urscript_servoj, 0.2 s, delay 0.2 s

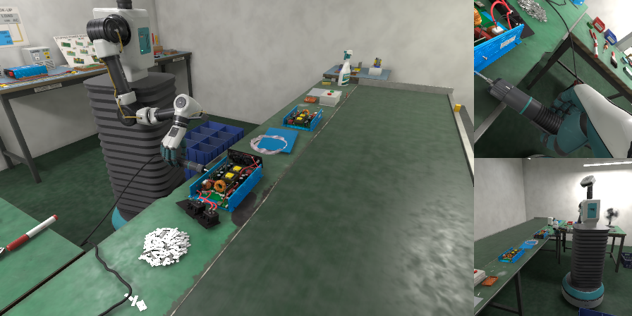R joints 9 2 98 -32 -109 93, 378 -340 21, 2 7 -100, -21 -98 -7, 33, tips 14 19 124, 21 67 126, 4 67 126, -13 67 122, -28 64 109. Torso joints 330. Base. Camera 864 -1184 556, -25 84 -48, 96 28 0
servoj([0.1556, 0.0408, 1.7132, -0.5599, -1.8958, 1.6147])
rq_move(168)
set_thumb([0.014, 0.019, 0.124])
set_index([0.021, 0.067, 0.126])
set_middle([0.004, 0.067, 0.126])
set_ring([-0.013, 0.067, 0.122])
set_little([-0.028, 0.064, 0.109])
set_torso([0.330])
set_base([0.000, 0.000, 0.0000])

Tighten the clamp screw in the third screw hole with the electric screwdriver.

servoj([0.1566, 0.0410, 1.7165, -0.5602, -1.8999, 1.6140])
rq_move(208)
set_thumb([0.012, 0.049, 0.115])
set_index([0.020, 0.052, 0.121])
set_middle([0.005, 0.060, 0.123])
set_ring([-0.013, 0.062, 0.120])
set_little([-0.027, 0.061, 0.109])
set_base([0.000, 0.000, -0.0001])
